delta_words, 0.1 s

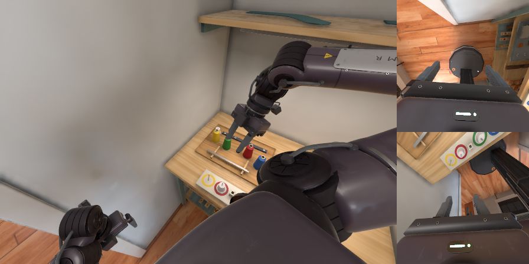R 126 376 324, -34 93 -16, 44 0 -90, 52. L -277 604 88, 0 100 0, 73 0 68, 110. Base. Head -43 45. Camera 1586, 0 71 70, 100 0 0

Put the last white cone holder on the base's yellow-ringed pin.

R down 5 away 1 L down 5 tipaway 0 B500500500 E501500
